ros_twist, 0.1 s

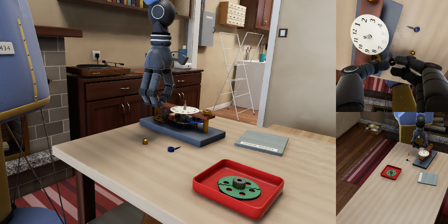R 696 -82 98, 0 0 -100, -35 -94 -1, 5, tips 0 -17 159, 15 15 161, -15 7 158. Camera 845 -823 278, -15 95 -26, 98 17 4

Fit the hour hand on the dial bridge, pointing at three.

twist: {linear: {x: 0.165, y: 0.094, z: 0.097}, angular: {x: -0.03, y: 0.01, z: -1.25}}
gripper: {position: 0.000}
thumb: {thumb_x: 0.000, thumb_y: 0.000, thumb_z: 0.000}
index: {index_x: 0.000, index_y: 0.000, index_z: 0.000}
middle: {middle_x: 0.000, middle_y: 0.000, middle_z: 0.000}
